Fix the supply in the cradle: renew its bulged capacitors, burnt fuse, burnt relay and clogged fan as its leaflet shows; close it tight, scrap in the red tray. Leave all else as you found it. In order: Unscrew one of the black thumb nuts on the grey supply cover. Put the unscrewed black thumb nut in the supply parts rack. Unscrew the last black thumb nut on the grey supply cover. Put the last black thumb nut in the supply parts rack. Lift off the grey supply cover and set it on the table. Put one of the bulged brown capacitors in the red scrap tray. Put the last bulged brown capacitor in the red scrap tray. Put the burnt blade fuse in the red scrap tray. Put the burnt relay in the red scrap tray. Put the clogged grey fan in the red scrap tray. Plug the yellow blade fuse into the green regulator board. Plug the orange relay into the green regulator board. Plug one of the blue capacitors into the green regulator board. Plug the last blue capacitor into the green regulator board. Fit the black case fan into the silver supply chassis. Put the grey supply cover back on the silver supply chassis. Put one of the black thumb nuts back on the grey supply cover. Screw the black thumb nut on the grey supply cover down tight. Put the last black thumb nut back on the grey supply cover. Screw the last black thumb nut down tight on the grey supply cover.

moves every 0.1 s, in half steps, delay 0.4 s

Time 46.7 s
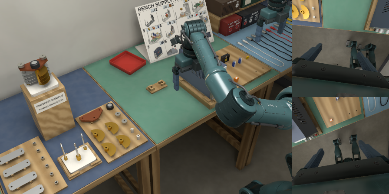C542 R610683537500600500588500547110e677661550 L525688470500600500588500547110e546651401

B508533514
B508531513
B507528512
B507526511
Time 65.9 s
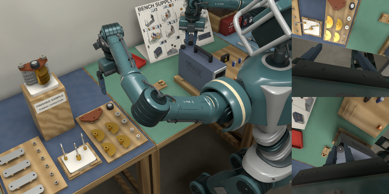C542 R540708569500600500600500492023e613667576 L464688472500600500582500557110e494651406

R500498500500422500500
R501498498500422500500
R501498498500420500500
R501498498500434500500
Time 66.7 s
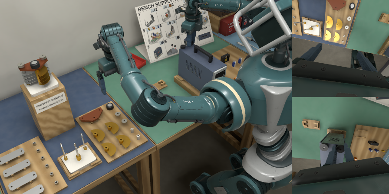C542 R540708569500600500547500588023e613671577 L464688472500600500582500557110e494651406

hold
R500498500
hold
R501496498
hold
R500500500
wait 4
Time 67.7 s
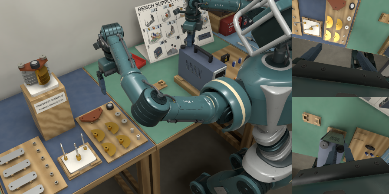C542 R540708569500600500543500590023e613671577 L464688472500600500582500557110e494651406

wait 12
R500500500500500500515
R500500500500500500513
hold
hold
hold
hold
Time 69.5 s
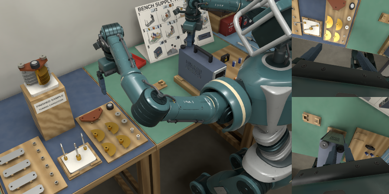C542 R540708569500600500543500590031e613671577 L464688472500600500582500557110e494651406

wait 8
R500500500500506500500
R500500500500528500500
R500500500500550500500
R500500500500560500500
R500500500500560500500
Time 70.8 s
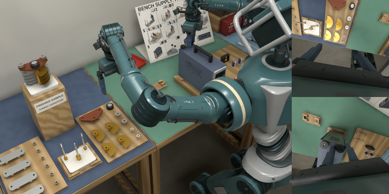C542 R540708569500600500544500590036e613671577 L464688472500600500582500557110e494651406

R501500498500560500500
R503500499500562500500
R502500501500562500500
R500500500500560500500
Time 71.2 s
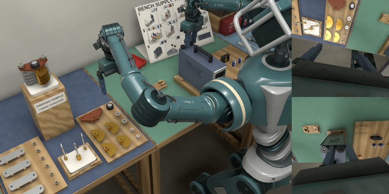C542 R540708569500600500577500564036e613670576 L464688472500600500582500557110e494651406

R500500500500560500500
R500500500500560500500
R500500500500560500500
R500500500500560500500
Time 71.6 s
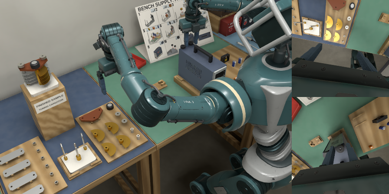C542 R540708569500600500597500523036e613669576 L464688472500600500582500557110e494651406

R500500500500562500500
R500500500500562500500
R500500500500560500500
R500500500502560501500
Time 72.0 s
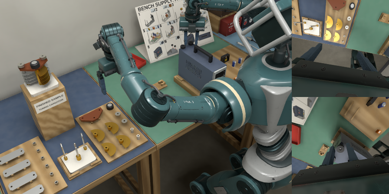C542 R540708569500600500597500477036e613668576 L464688472500600500582500557110e494651406

R500500500502560501500
R500500500500560500500
R500500500500560500500
R500500500500560500500
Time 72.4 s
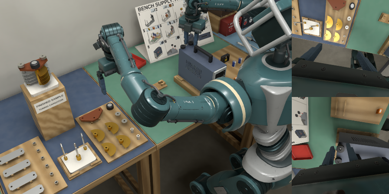C542 R540708569500600501576500435036e613667576 L464688472500600500582500557110e494651406

R500500500500560500500
R500500500500562500500
R500500500500562500500
R500498500500560500500
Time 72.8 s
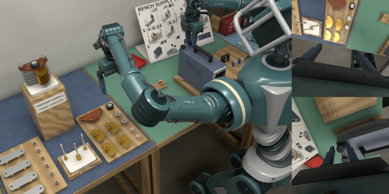C542 R540708569501600501539500408036e613666576 L464688472500600500582500557110e494651406

R500498500500560500500
R500500500500560500500
R500502500500554500500
R500500500500532500500
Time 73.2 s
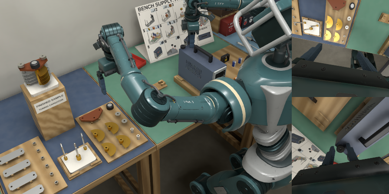C542 R540708569501600500494500400036e613665575 L464688472500600500582500557110e494651406

hold
hold
R501500498500500500500
hold
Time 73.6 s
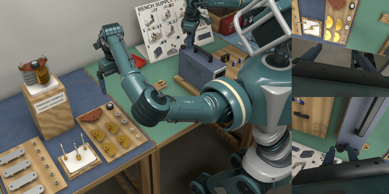C542 R540708569501600500458500409036e614664575 L464688472500600500582500557110e494651406

R500500500
hold
hold
R498500499500500500496
hold
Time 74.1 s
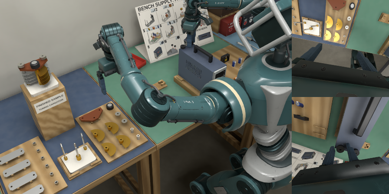C542 R540708569501600500457500410036e614664575 L464688472500600500582500557110e494651406

R500500500500500500496
R500500500500500500496
R500500500500500500496
R500500500500500500496
R500500500500500500496
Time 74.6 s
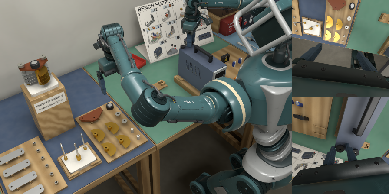C542 R540708569501600500457500410030e613664575 L464688472500600500582500557110e494651406

R500500500500500500496
hold
R500500500500500500496
hold
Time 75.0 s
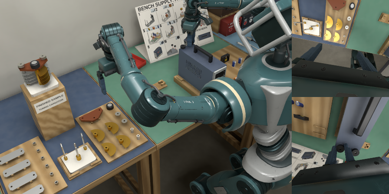C542 R540708569501600500457500410023e613664575 L464688472500600500582500557110e494651406

R500500500500500500505
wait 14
R500500500500492500500
R500500500500464500500
R500500500500436500500
R500500500500424500500
R500500500500422500500
R500500500500420500500
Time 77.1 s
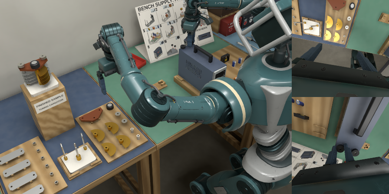C542 R540708569501600500468500405023e613665575 L464688472500600500582500557110e494651406

R500500500500420500500
R500500500500422500500
R500500500500422500500
R500500500500422500500
